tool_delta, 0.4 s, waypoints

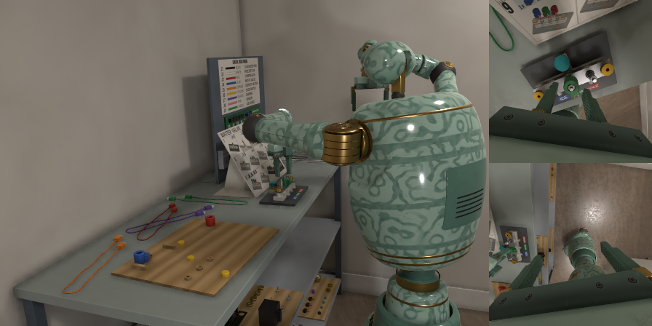R 476 205 1659, 0 100 0, 100 0 -5, 110. L 127 436 1624, 1 100 1, 84 -2 55, 46. Base. Camera 537, -1 23 97, 100 6 0

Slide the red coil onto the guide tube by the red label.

R500500500 L482430480500500472499 B500500500
